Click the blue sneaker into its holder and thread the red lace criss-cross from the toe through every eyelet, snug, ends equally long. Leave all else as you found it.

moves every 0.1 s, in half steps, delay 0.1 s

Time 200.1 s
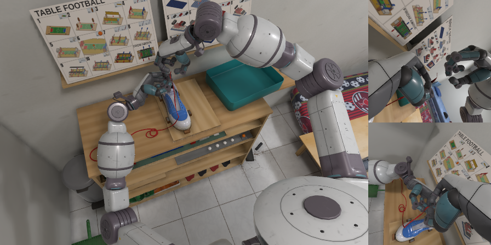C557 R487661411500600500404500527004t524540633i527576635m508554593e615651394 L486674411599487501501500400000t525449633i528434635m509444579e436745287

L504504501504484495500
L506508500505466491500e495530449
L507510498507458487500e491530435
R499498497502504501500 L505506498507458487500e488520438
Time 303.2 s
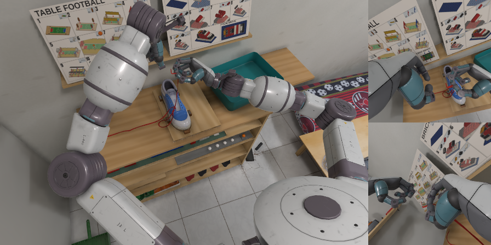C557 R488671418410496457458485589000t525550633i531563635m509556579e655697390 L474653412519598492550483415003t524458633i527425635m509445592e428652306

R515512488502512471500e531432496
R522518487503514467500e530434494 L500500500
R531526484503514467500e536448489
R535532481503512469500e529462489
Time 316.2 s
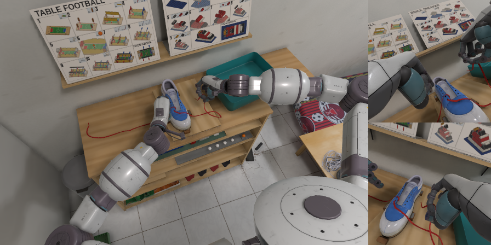C557 R518725433469595498462489592000t525550633i531563635m509556579e659667390 L479719415509574567514566426000t530446600i526440654m508446593e409709265

R457534491504490484500
R457534491502490484500
R459534490501488485500
R474522495501492490500
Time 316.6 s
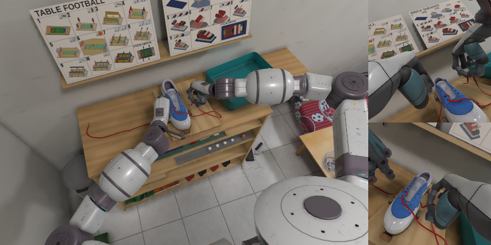C557 R510733431481598498453493588000t525550633i531563635m509556579e646665393 L479719414509574567513566426000t530446600i526440654m508446593e409709265

hold
R500498500
hold
hold
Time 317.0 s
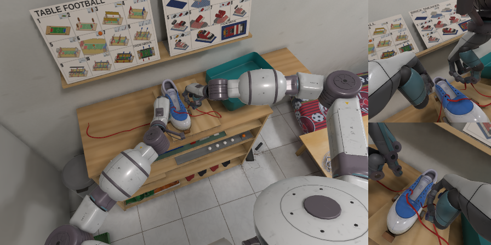C557 R506736430486599498450495586000t525550633i531563635m509556579e642666394 L479719415509574567513566426000t530446600i526440654m508446593e409709265

hold
hold
L519516519
L535532540
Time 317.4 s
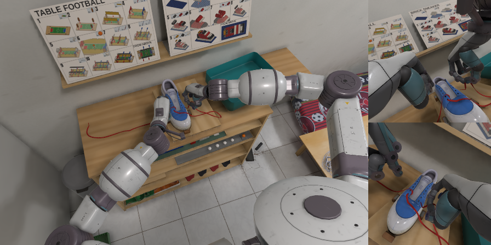C557 R506736430485599498450495586000t525550633i531563635m509556579e642666394 L479719415509574567514566426000t530446600i526440654m508446593e409709265

L545542552
L539540550e529534555
L529538538e524526540
L516534527e517524523
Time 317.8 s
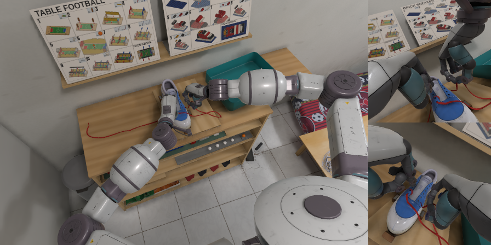C557 R506736430485599498450495586000t525550633i531563635m509556579e642666394 L486727424509574567514566426000t530446600i526440654m508446593e415716276

L505532517e513522511
L498532512e509520503
L495520507e504512499
L499508502e501504498
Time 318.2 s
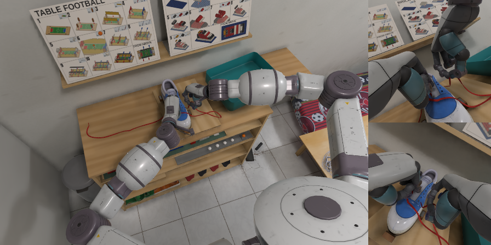C557 R506736430485599498450495586000t525550633i531563635m509556579e642666394 L488734428509574567514566426000t530446600i526440654m508446593e418721279

hold
hold
hold
hold
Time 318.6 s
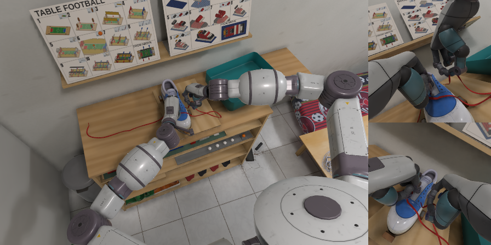C557 R506736430485599498450495586000t525550633i531563635m509556579e642666394 L488734428509574567514566426000t530446600i526440654m508446593e418721279

R496500501504500489500 L499510504
R490500499508500477500e452466504 L498518506
R484500496510500472500 L495522507
R484502498510500472500 L494520506
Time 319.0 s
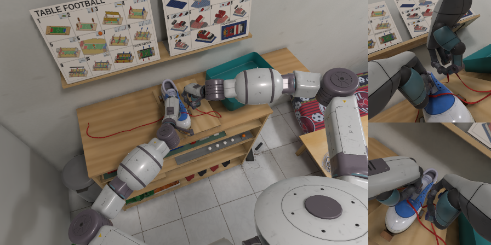C557 R506736430495600501449496586000t525550633i531563635m509556579e637663395 L488737429509574567514566426000t530446600i526440654m508446593e419722279

R487502500512500472500 L494520506
R490502499511500474500 L498520506
R494500500506502483500 L499512504
hold
